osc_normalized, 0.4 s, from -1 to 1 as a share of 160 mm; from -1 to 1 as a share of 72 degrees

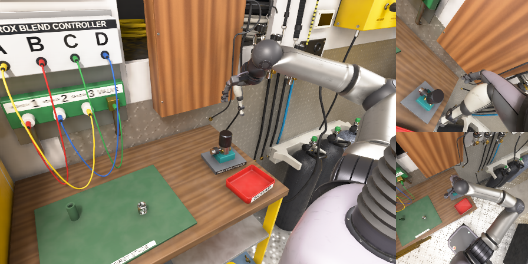R 448 -318 234, 0 0 -100, 92 -39 0, 81, tips 13 -11 103, 20 89 104, 5 90 105, -8 33 59. Base. Camera 96 239 553, 56 -63 -54, -74 -67 3

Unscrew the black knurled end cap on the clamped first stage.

[0.026, -0.008, -0.058, 0.002, 0.000, -0.276, -0.63, 0.001, 0.070, 0.007, -0.001, -0.072, 0.007, -0.001, -0.072, 0.000, 0.000, 0.000, 0.000, 0.000, 0.000, 0.000]
